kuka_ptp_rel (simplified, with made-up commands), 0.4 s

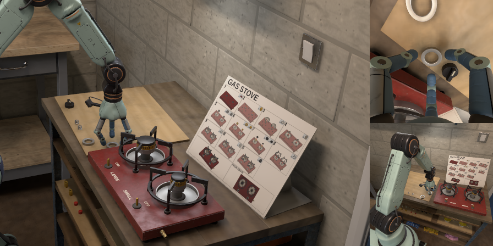R joints 10 25 113 2 33 -25, 426 -77 41, 0 0 -100, 97 23 0, 53, tips 0 -35 147, 30 17 147, -30 17 147. Torso joints 273. Base. Camera -149 -1677 988, 42 79 -46, 90 -44 7

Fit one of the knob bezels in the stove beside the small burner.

PTP_REL {A1 -0.04, A2 2.04, A3 0.08, A4 0.12, A5 -2.12, A6 -0.10}
GRIP(53.4)
